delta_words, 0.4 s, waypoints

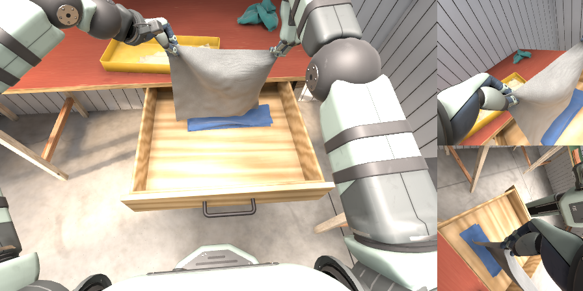R 163 337 511, -19 91 38, 14 41 -90, 0, tips 11 45 101, 17 34 102, 3 45 106, -11 38 102. L -110 334 493, 43 90 8, -12 14 -98, 0, tips 12 -37 104, 18 -42 106, 3 -39 106, -11 -38 102. Base. Head -4 58. Camera 1371, 0 85 53, 100 0 0

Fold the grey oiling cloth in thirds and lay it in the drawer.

R down 4 near 2 tipleft 1t507527479i497483488m501485492r500501500 L right 1 down 4 near 2 tipaway 0t507462473i496525486m501514491r500500500 B500500500
